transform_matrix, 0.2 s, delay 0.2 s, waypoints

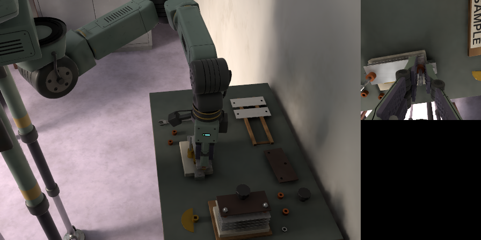R 528 -268 836, 0 0 -100, -41 -91 1, 11. Base. Camera 259 -808 1528, 26 68 -69, 93 -36 -1
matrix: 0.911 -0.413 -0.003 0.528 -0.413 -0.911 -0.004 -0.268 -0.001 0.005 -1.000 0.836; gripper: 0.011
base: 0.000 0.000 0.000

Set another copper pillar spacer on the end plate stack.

matrix: 0.911 -0.413 0.000 0.528 -0.413 -0.911 -0.003 -0.268 0.002 0.002 -1.000 0.836; gripper: 0.021
base: -0.001 0.000 0.000
